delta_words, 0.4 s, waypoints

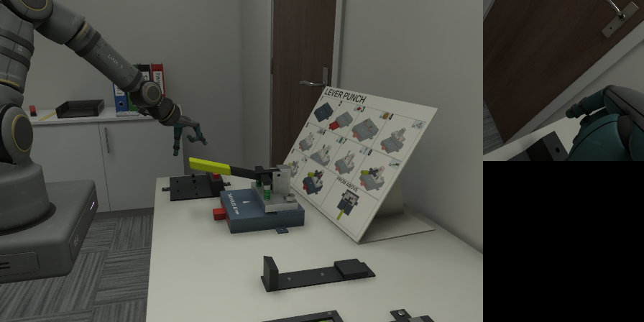R -152 284 1016, 8 99 14, 80 -15 59, 60, tips 13 -10 103, 13 89 104, 5 36 63. Base. Camera 385, 0 31 95, 100 1 0

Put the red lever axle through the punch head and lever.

R right 23 up 7 near 56 tipnear 31 ccw 3 tipright 12 close 1t500500500i500500500m500500500 B500500500
